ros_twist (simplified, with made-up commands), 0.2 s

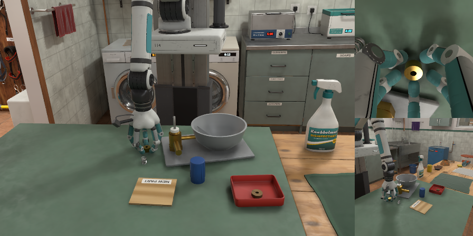R 527 -9 16, 0 0 -100, -97 25 0, 39, tips 0 -27 146, 26 -9 146, 16 22 146, -16 23 146, -26 -8 146. Base. Camera 1451 334 568, -89 -22 -41, -22 98 -4

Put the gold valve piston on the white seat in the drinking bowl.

twist: {linear: {x: 0.000, y: 0.000, z: 0.000}, angular: {x: 0.00, y: 0.00, z: 0.00}}
gripper: {position: 0.026}
thumb: {thumb_x: 0.000, thumb_y: 0.034, thumb_z: 0.000}
index: {index_x: -0.033, index_y: 0.011, index_z: 0.000}
middle: {middle_x: -0.018, middle_y: -0.026, middle_z: 0.000}
ring: {ring_x: 0.019, ring_y: -0.028, ring_z: 0.000}
little: {little_x: 0.031, little_y: 0.011, little_z: 0.000}
cmd_vel: {linear: {x: 0.000, y: 0.000}, angular: {z: 0.00}}
